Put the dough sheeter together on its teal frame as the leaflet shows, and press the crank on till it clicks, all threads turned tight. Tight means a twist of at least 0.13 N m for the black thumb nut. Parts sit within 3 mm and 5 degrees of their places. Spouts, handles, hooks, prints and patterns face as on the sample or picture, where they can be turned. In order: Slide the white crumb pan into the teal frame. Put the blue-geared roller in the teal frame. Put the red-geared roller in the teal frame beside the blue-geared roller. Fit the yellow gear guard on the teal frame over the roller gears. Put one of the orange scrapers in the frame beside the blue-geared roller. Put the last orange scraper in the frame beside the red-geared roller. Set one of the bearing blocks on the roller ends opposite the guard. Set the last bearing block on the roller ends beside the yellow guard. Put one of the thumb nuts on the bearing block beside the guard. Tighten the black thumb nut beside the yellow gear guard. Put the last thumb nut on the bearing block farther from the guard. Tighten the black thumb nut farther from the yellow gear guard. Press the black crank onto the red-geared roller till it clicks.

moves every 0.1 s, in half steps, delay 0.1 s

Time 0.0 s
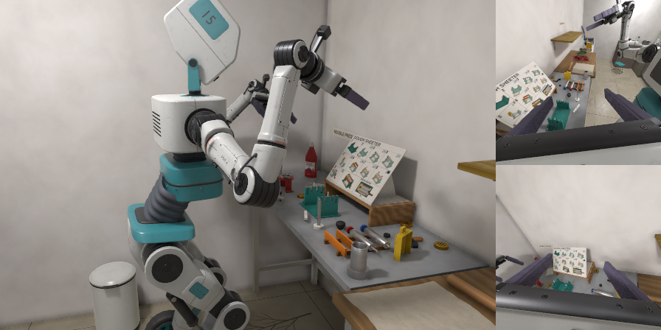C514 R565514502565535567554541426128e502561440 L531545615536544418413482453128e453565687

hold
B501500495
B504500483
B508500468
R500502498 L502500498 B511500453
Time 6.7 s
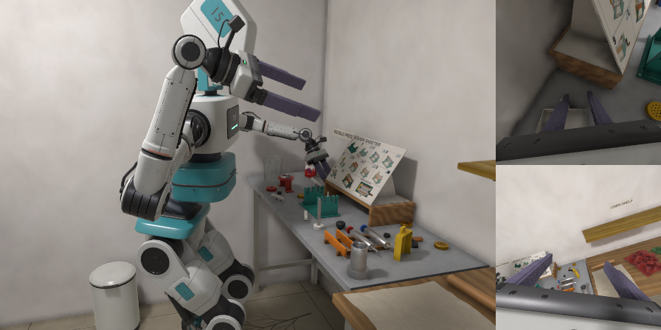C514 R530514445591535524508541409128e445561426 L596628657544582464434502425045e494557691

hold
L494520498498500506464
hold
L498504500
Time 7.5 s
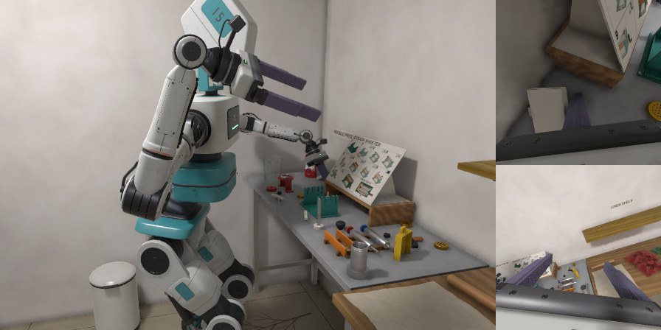C514 R531514446591535524508541409128e445561426 L595630657542583464434500425000e494558691

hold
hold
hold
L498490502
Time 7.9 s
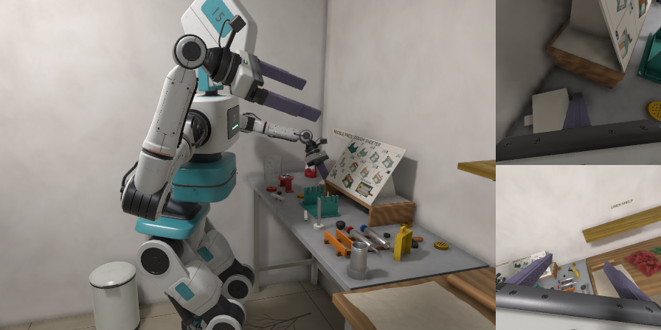C514 R531514446591535524508541409128e445561426 L595630657542583464434500425000e494558691

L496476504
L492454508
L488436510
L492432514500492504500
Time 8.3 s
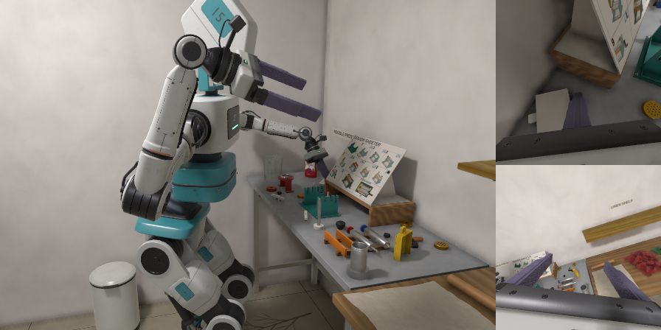C514 R531514446591535524508541409128e445561426 L594623659542583464435500424000e492552693

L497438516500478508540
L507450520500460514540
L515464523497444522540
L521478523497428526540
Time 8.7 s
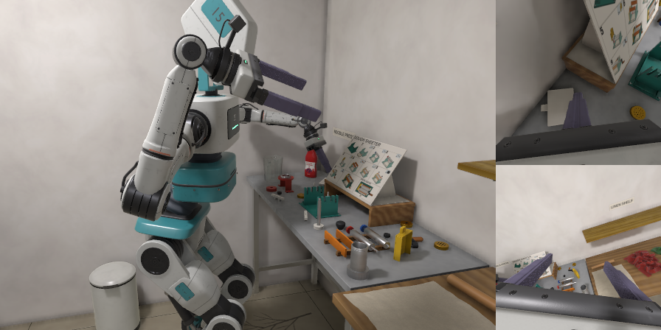C514 R531514446591535524508541409128e445561426 L594612662542586471448497415000e491547694

L523490525499416528540
L519502523501412524540
L513512520501410520540
L505522518504408514540
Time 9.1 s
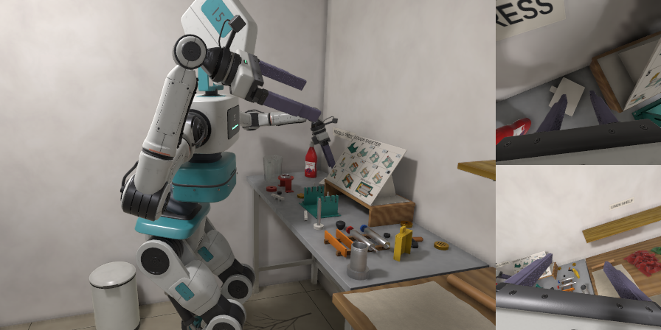C514 R531514446591535524508541409128e445561426 L599609667534594496515491401078e505558686

L499528516508410510540
L496530514508420506521
L496526510508432504500
L496520506506452502500
